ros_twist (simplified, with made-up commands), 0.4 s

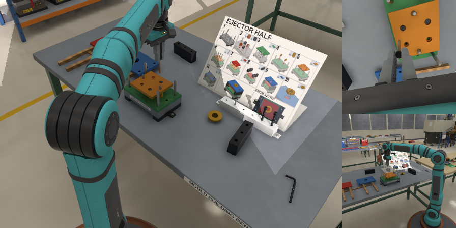R 470 417 197, 0 -1 -100, -97 -26 0, 10. Base. Camera 25 -404 793, 38 62 -69, 86 -51 1

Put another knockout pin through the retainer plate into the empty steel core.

twist: {linear: {x: -0.013, y: 0.013, z: -0.042}, angular: {x: 0.00, y: 0.00, z: 0.00}}
gripper: {position: 0.000}
cmd_vel: {linear: {x: 0.000, y: 0.000}, angular: {z: 0.000}}
